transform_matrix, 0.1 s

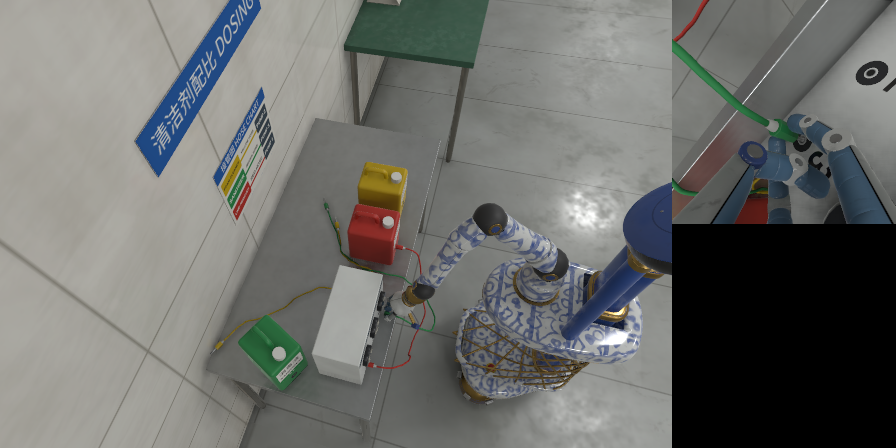R 544 215 860, 42 10 -90, 88 20 43, 22, tips 0 29 102, 14 5 150, -14 0 150. Base. Camera 420 863 2559, 21 -48 -85, -95 -29 -8
matrix: -0.225 0.880 0.419 0.544 0.974 0.200 0.105 0.215 0.008 0.431 -0.902 0.860; gripper: 0.022; thumb: 0.000 0.029 0.102; index: 0.014 0.005 0.150; middle: -0.014 0.000 0.150
base: 0.000 0.000 0.000

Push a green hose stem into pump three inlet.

matrix: -0.226 0.879 0.419 0.552 0.974 0.200 0.105 0.215 0.008 0.432 -0.902 0.860; gripper: 0.007; thumb: 0.000 0.028 0.103; index: -0.002 0.001 0.144; middle: 0.001 0.000 0.143
